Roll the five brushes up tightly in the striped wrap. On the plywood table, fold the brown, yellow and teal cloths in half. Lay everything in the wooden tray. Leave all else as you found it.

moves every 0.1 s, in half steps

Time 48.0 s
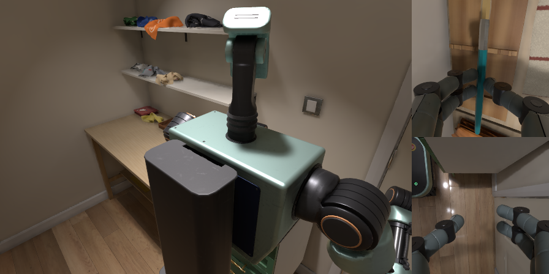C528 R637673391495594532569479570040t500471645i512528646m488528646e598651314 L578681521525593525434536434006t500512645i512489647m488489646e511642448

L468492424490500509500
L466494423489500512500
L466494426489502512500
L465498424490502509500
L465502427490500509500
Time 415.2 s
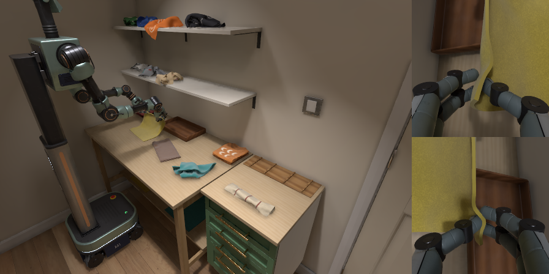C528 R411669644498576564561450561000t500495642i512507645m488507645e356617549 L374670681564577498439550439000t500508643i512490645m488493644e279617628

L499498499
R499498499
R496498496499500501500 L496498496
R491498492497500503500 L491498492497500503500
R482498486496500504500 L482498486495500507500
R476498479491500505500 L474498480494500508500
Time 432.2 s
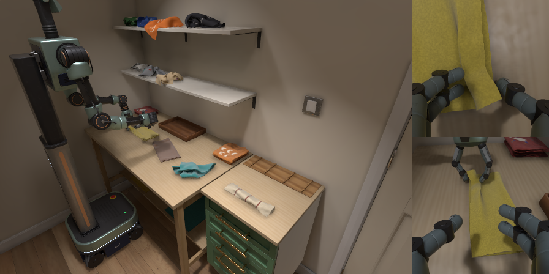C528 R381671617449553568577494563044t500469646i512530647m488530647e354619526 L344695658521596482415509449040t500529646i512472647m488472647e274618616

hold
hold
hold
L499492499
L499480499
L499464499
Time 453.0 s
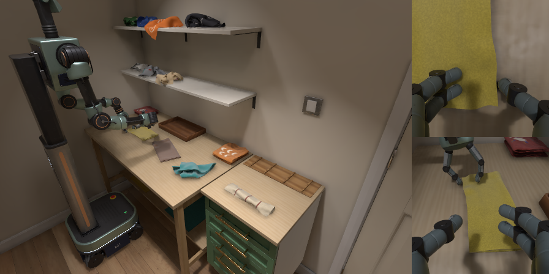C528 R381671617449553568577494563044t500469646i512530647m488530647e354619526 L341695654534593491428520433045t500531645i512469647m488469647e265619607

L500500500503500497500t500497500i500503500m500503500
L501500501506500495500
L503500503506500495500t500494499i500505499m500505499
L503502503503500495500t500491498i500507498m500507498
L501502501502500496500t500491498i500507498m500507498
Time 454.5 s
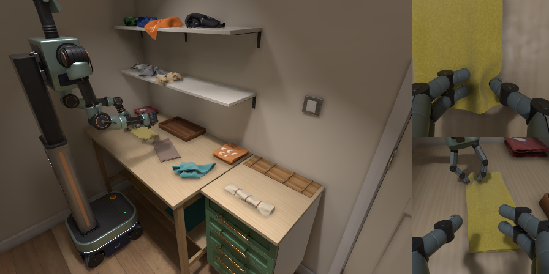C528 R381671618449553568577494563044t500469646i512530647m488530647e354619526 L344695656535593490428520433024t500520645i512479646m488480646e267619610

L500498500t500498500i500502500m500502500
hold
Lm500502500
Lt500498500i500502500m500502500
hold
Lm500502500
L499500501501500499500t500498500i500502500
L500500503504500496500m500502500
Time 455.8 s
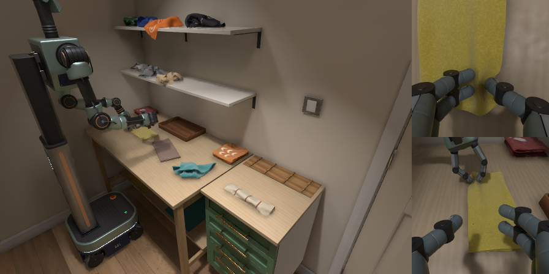C528 R381671617449553568577494563044t500469646i512530647m488530647e354619526 L345695657540591497430529435012t500514645i512486646m488486646e265619607

L499500501503500497500m500502500
hold
Lt500498499i500502500m500502500
L499498499
Lt500497499i500502500m500503499
Lt500494498i500505499m500506498
Lt500491496i500507497m500508497
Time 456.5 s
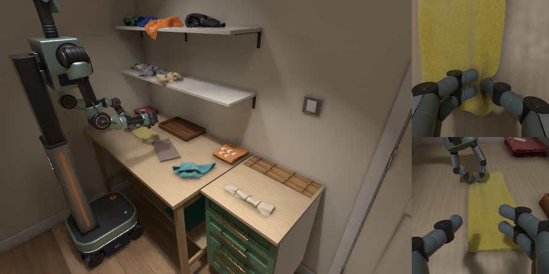C528 R381671618449553568577494563044t500469646i512530647m488530647e354619526 L345695657541591498430530435003t500510643i512490645m488489645e265619606

Lt500492497
Lt500493497i500505498m500507498
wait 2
L500494500
L500490500t500493497i500505498
L501486501
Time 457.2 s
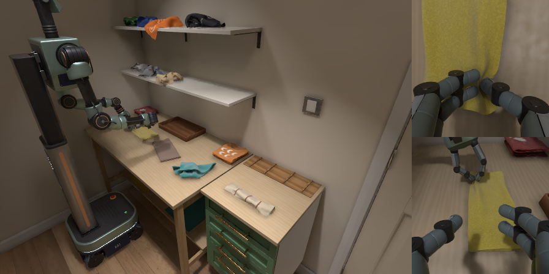C528 R381671618449553568577494563044t500469646i512530647m488530647e354619526 L345694657541591498430530435001t500509643i512491645m488490645e265619606

L503484503
L504482504
L507482505
L507484505
L508484506500502500500
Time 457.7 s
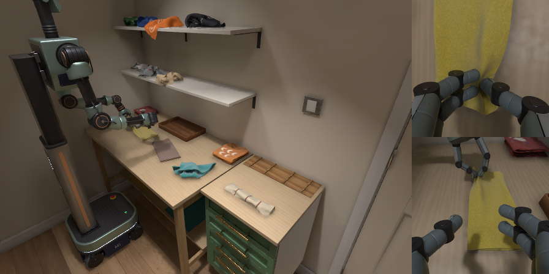C528 R381671617449553568577494563044t500469646i512530647m488530647e354619526 L347690659541591498430530435001t500509643i512491645m488491645e266619606

L508486506501506499500
L510486505501506499500
L508488506503504500500
L507492505
L501496501500502500500
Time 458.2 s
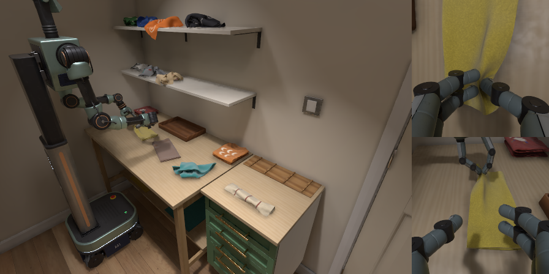C528 R381671618449553568577494563044t500469646i512530647m488530647e354619526 L349687661541591498427531439001t500509643i512491645m488491645e269619608

hold
hold
hold
R493500498503498497500
R489502497507496493500
R483504496514494485500
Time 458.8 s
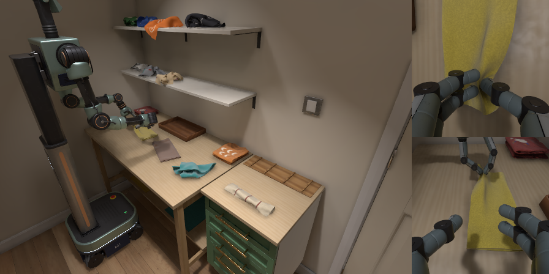C528 R380671617449552568576490564044t500469646i512530647m488530647e353619525 L349687661541591497427531439001t500509643i512491645m488491645e269619608

R476508494520490480500 L499498499
R472510493521488479500
R472510493523490477500
R473510494523490477500
R471510494523488477500
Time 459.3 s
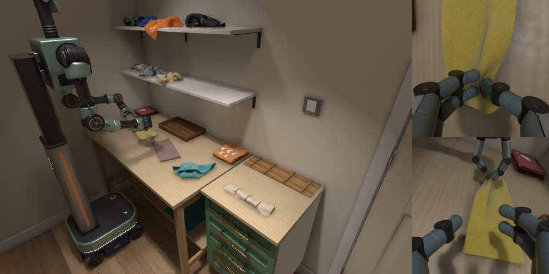C528 R374674616453548574565463566044t500469646i512531647m488530647e347619522 L349687660541591497427531439001t500509643i512492645m488491645e269619608

R473508494521488476500
R475510493520490477500
R475508493521490479500
R473510494523488477500
R473510494523488477500
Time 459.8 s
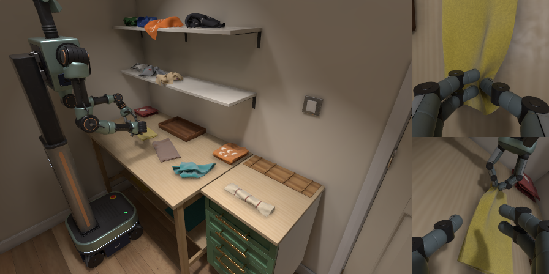C528 R367677615454543578547437562044t500469646i512531647m488530647e341619519 L349687660541591497427531439001t500509643i512491645m488491645e269619608

R473510494523488477500
R475508496521488479500
R473510494523488477500
R472510493523490477500
R474510491521490476500
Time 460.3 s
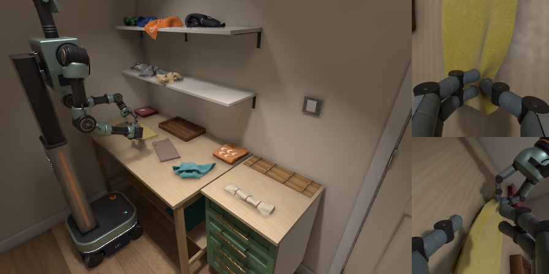C528 R360680613454536581526418551044t500469646i512531647m488530647e337619519 L349687661541591497427531439001t500509643i512491645m488491645e269619608

R473510494521488476500
R475510496521488479500
R480508496515492484500
R489504497510496491500
R495500497504498496500
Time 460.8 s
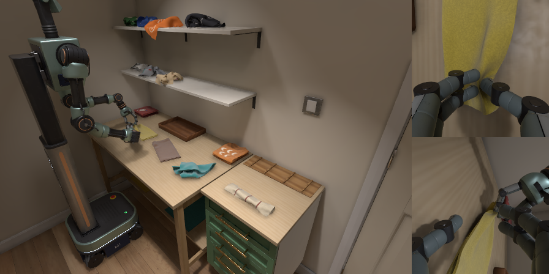C528 R355682612453530583507408538044t500469646i512531647m488530647e335618519 L349687661541591497427531439001t500509643i512491645m488491645e269619608

hold
hold
hold
L496502498501498499500
L492504497503496497500
L489508494502496496500
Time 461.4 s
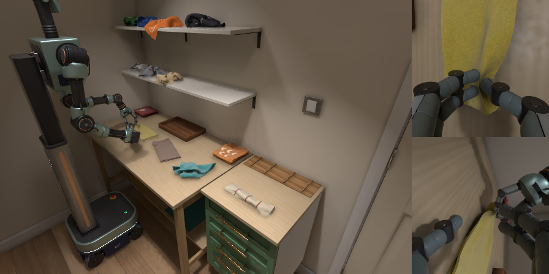C528 R355682612453530583507408538044t500469646i512531647m488530647e335618519 L349688660542591499428532438001t500509643i512491645m488491645e268619607

L488512492502496496500
L486514494502496496500
L488516492500496497500
R497498500 L492516494t500493497
L492516494
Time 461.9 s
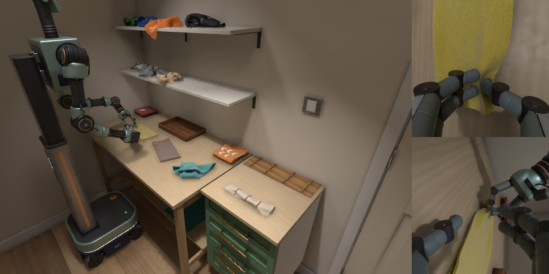C528 R355682612453530583506408538044t500469646i512531647m488530647e335618519 L346692659544590500431534436001t500509643i512491645m488491646e265619606

L493514495
L496510496
hold
hold
hold
L497498500499500501500
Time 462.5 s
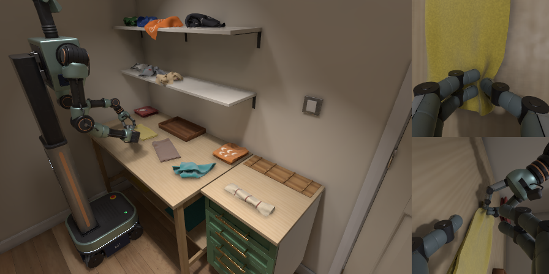C528 R354682612453530583507408538044t500469646i512531647m488530647e335618519 L346694658544590501431534436000t500509643i512491645m488491646e264619605

L496498498496500504500
L496498498493500507500t500496499i500503500m500504499
L497498497492500509500t500503501i500497501m500498500
L497498497492500509500t500507502i500494502m500495501
L496498496491500508500t500508502i500493501m500493501
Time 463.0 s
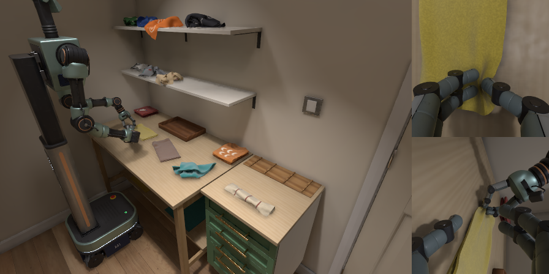C528 R354682612453530583507408538044t500469646i512531647m488530647e335618519 L345694657538592495429526434005t500511644i512489646m488489646e266619608

L493498495493500507500t500509502i500492501m500493501
L493496495496500504500t500505500i500495500
L495496494497500503500t500506500i500494500m500495500
L495498494497500503500t500503500i500497500
L496498496t500505500i500494500m500494500
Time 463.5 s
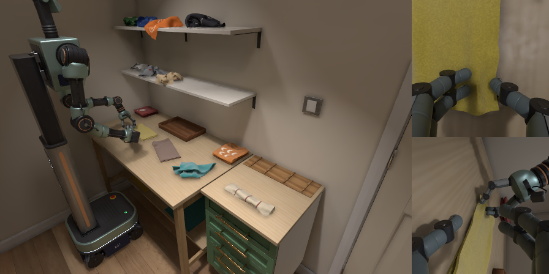C528 R354682612453530583507408538044t500469646i512531647m488530647e335618519 L344694656535593491428520433022t500520645i512481646m488481647e267619609

L495496497499500501500i500496500m500496500
L493496495t500506500i500494500m500494500
L493494495t500504500i500497500m500497500
L495492494t500506500i500494500m500494500
L495490494500500500500t500503500i500496500m500496500
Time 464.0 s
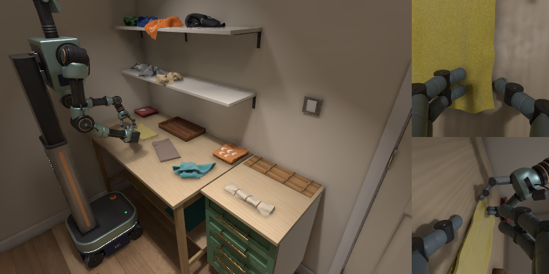C528 R354682612453530583507408538044t500469646i512531647m488530647e335618519 L342693655534594490428519433035t500527646i512475647m488475647e266619608

L492480494499500499500t500504500i500496500m500496500
L489470497499500496500t500502500
L489464499500502494500
L490462501500502492500
L490460504499502490500
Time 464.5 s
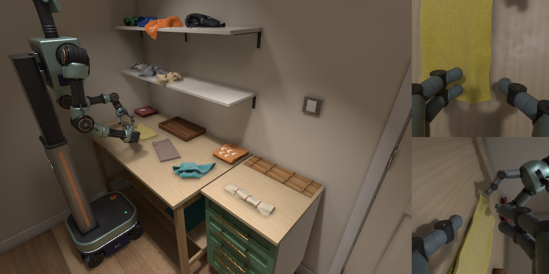C528 R354682612453530583507408538044t500469646i512531647m488530647e335618519 L340685655538592489428521434044t500531646i512470647m488470647e262619606

L490462504499502490500
L491462505500502492500
L491464502500500492500
L493468504500500492500
L494478502500502494500
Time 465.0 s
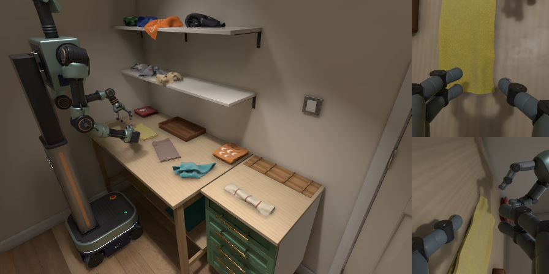C528 R354682612453530583507408538044t500469646i512531647m488530647e335618519 L338676656545589489430528434044t500531646i512470647m488470647e256619606

L497488500
L499496499499500499500
hold
hold
R504496502497502500500 L499496501499500499500
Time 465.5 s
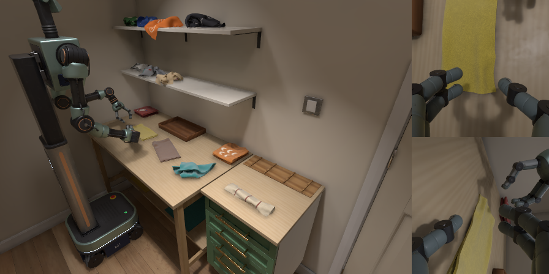C528 R354682612453530583507408538044t500469646i512531647m488530647e335618519 L338674656546588488430528434044t500531646i512470647m488470647e255619607

R514494506494506500500t500501500i500499500 L498492504496498498500
R528488513490514501500i500498500m500499500 L502486509492496497500
R539484519484520503500t500503500i500497500m500497500 L505480512486496494500
R544482522481522503500t500505499i500496499m500496500 L504476513485496492500
R544480525480524502500t500503500i500497500m500497500 L504476513485496492500
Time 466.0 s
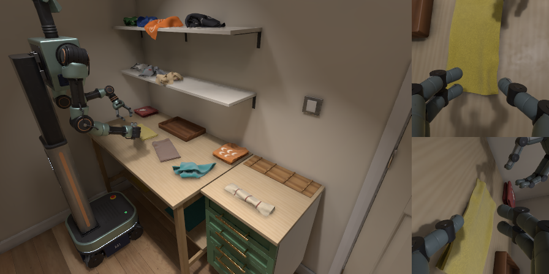C528 R363679616463539584514413547039t500471646i512528647m488528647e334618519 L339671659550585482433525430044t500531646i512470647m488470647e253619614

R544480525482524500500t500505499i500496499m500497499 L504476513485496492500
R544480522483524502500t500509498i500493499m500494499 L504476513485496492500
R545480524483524502500t500502500i500498500m500498500 L504478510485496492500
R545480524481522503500t500505498i500495499m500495499 L504478510486496494500
R544480522481522503500t500497501i500501501m500500501 L505476512486496494500
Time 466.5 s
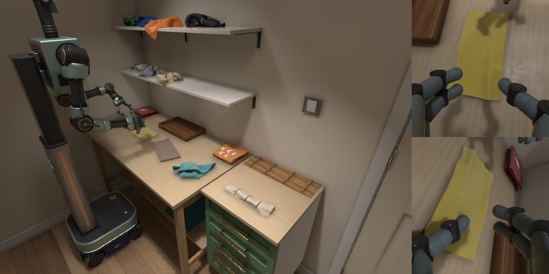C528 R376675623481553582527422557028t500478644i512523646m488523646e333619522 L341664662557578473437519424044t500531646i512470647m488470647e250619623

R541482522483522502500t500498501m500501501 L502478511486496494500
R530486516487516501500i500501501m500501501 L502484509488498495500
R519488510492510500500 L501488504493498495500
R508494503
hold
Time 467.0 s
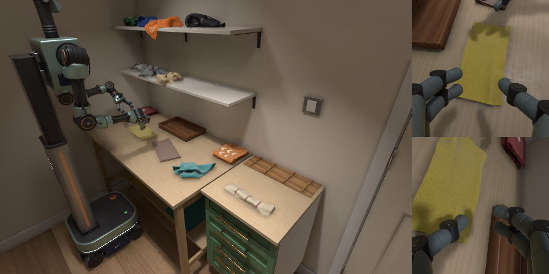C528 R384672627490562578535429561030t500476645i512523647m488524647e334619527 L342661664560573468440515421044t500531646i512470647m488470647e248618628

L499498499500500500500
hold
hold
hold
B500498500
B499494500
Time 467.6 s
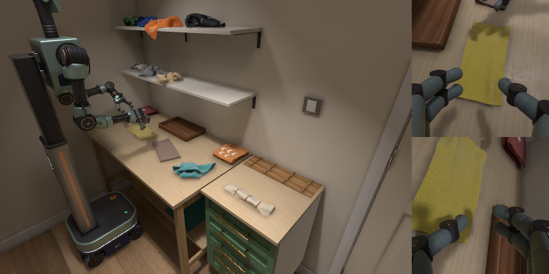C528 R384672627491562578535429561030t500476645i512523647m488523647e334619527 L342661664560573467440515421044t500531646i512470647m488470647e249618628

B497487500
B495479500
B494472500
B492465499
B491460499
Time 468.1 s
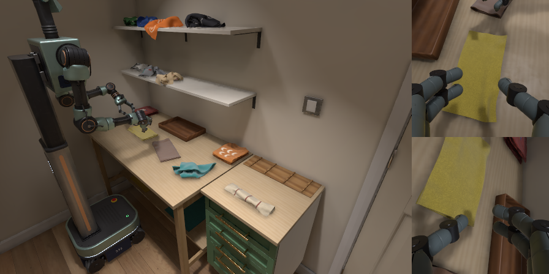C528 R390672617491562578535429561030t500476645i512523647m488523647e341619516 L348661654560573467440515421044t500531646i512470647m488470647e255618618

B490454499
B489449500
L500498497 B488444500
B487441499
B486438499
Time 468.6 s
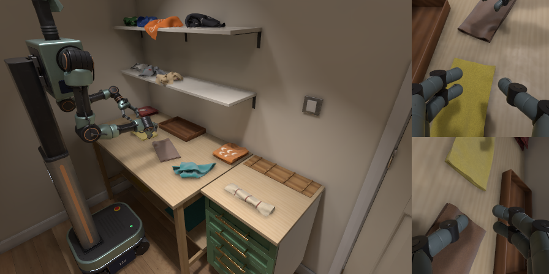C528 R406672592491562578535429561030t500476645i512523647m488523647e356619491 L364661629560573467440515422044t500531646i512470647m488470647e271618593

B485434499
B485432499
B485430499
B485430500
B484429500
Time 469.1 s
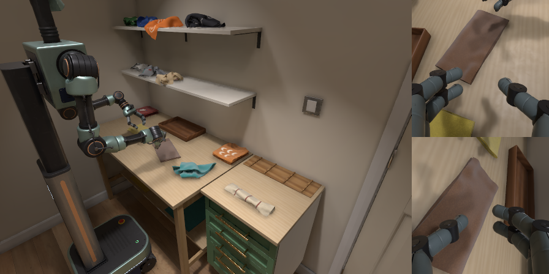C528 R426672559491562578535429561030t500476645i512523647m488523647e376619459 L384661596560573467440515422044t500531646i512470647m488470647e291618561

B485431499
B485431499
B486435499
B486438499
B487442499
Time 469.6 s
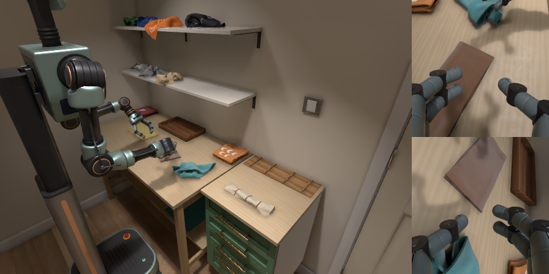C528 R447672526491562578536429560030t500476645i512523647m488523647e395619427 L405661564560573467439515422044t500531646i512470647m488470647e311618529

B487444499
B489448500
B490455500
B491460499
B493467499
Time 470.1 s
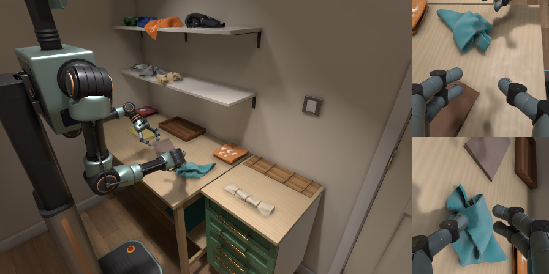C528 R461672503491562578536429560030t500476645i512523647m488523647e410619404 L419661540560573467439515422044t500531646i512470647m488470647e325618506

B494472500
B496480500
B497487500
B499494500
hold
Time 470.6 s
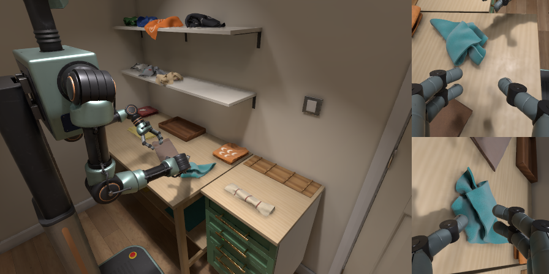C528 R466672494491562578536429560030t500476645i512523647m488523647e415619395 L425661532560573467439515422044t500531646i512470647m488470647e331618497

hold
hold
hold
hold
hold
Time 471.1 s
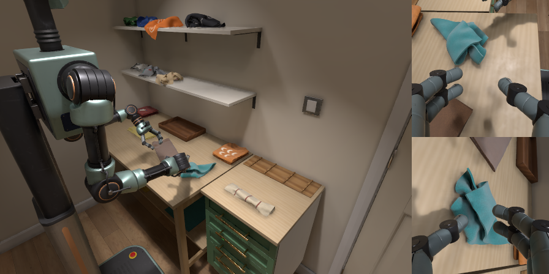C528 R466672495491562578536429560030t500476645i512523647m488523647e415619395 L424661532560573467439515422044t500531646i512470647m488470647e331618497

hold
hold
R499500499500498497500
R499502499503496495500
R499506499505492488500
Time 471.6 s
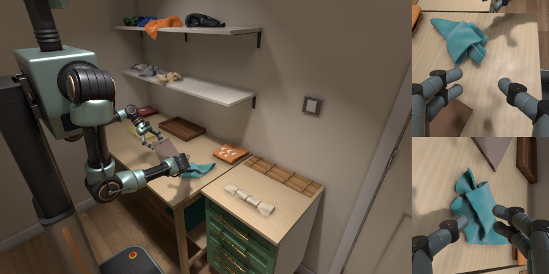C528 R466672495491561579533427560030t500476645i512523647m488523647e415619395 L424661532560573467439515422044t500531646i512470647m488470647e331618497

R499510499507488483500
R499512499507486483500
R499514501507486483500
R498516504507486481500
R498516504507486481500m500499500
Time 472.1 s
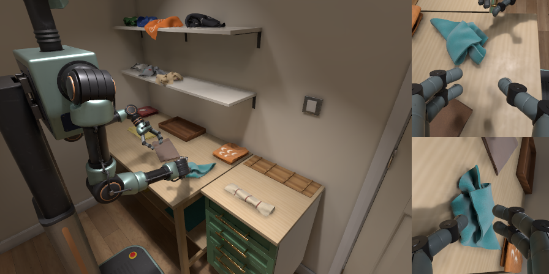C528 R466676495491558581513420559030t500476645i512523647m488523647e416619395 L424661532560573467439515422044t500531646i512470647m488470647e331618497

R497518505508486482500
R497522508507486483500i500499500
R494528514505488485500t500501500m500499500
R493532522505490488500
R494530532t500504499i500497499m500497499
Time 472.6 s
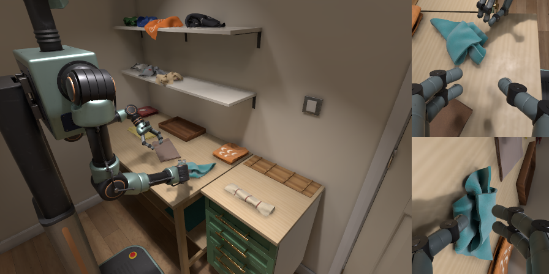C528 R465683499490554583494416554028t500477645i512522647m488522647e419620399 L424661532560573467439515422044t500531646i512470647m488470647e331618497

R495524537t500501500i500499500m500499500
R496514528
R496508517
hold
R500498500
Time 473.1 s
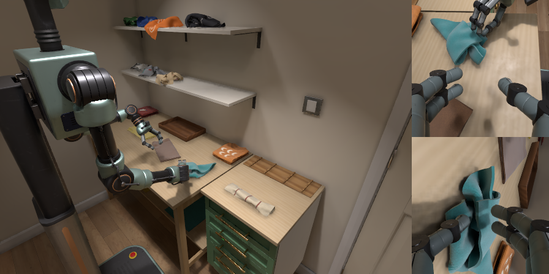C528 R464688506489554583494416554026t500478645i512521647m488521647e421619406 L424661532560573467439515422044t500531646i512470647m488470647e331618497

hold
hold
R498500504
R498502510i500499500
R498502515t500504499i500497499m500497499
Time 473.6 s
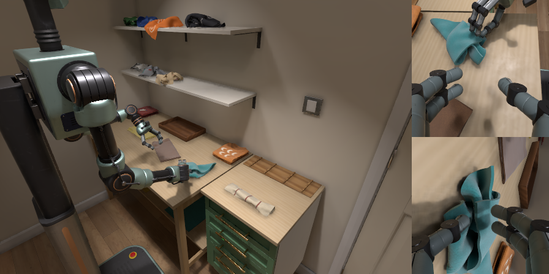C528 R464688508489554583494416554026t500478645i512521647m488521647e421619407 L424661532560573467439515422044t500531646i512470647m488470647e331618497

R497502521t500502500i500498500m500498500
R497500524t500505499i500496499m500496499
R497498521t500502500i500498500m500498500
R501498516t500504499i500497499m500497499
R501498510t500511496i500491497m500491497
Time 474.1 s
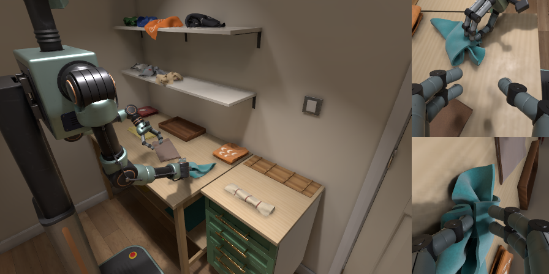C528 R464688513489554583494416554018t500482645i512517646m488518646e423619412 L424661532560573467439515422044t500531646i512470647m488470647e331618497

Rt500501500i500499500m500499500
Rt500507498i500494499m500495499
R499498499t500499501i500501501m500501501
Rt500509497i500493498m500493498
Rt500498502i500501501m500501501
Rt500506498i500494499m500495499
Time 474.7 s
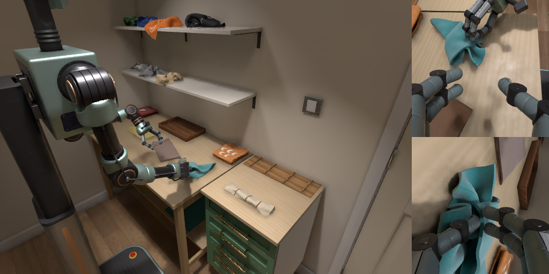C528 R464688514489554583494416554002t500491642i512511645m488511644e423619413 L424661532560573467439515422044t500531646i512470647m488470647e331618497

Rt500512494i500489496m500490496
Rt500517491i500485494m500486494
R499496499t500517491i500486494m500486495
Rm500487495
Rt500517491i500485493
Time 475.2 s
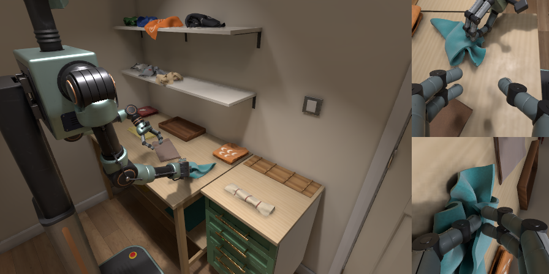C528 R464688514489554583494416554000t500492643i512509645m488508644e423619413 L424661532560573467439515422044t500531646i512470647m488470647e331618497

R500498497i500485494
Rt500512494i500492497m500490496
Rt500509496i500496499m500492497
Rt500506498i500498500m500494498
Rt500504499i500499500m500495499
Rt500505498i500498499
Rt500512493i500491496m500488495
Rt500518489i500487493m500484492
hold
Ri500488494m500484492
hold
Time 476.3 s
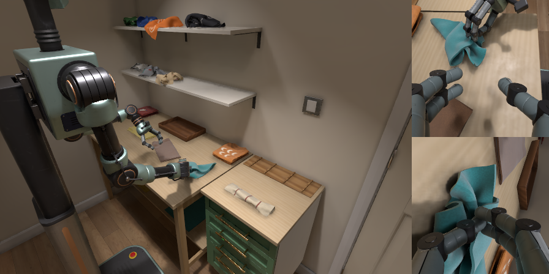C528 R464688514489554583494416554000t500498642i512501643m488506645e423619413 L424661532560573467439515422044t500531646i512470647m488470647e331618497

hold
Rm500483492
hold
R500496497t500515492i500489495m500485493
R499494493t500506497i500497499m500492497
R501494489t500492502i500509502m500504500
R502492485t500486503i500513502m500508501
R501490480t500485503i500512502m500510501
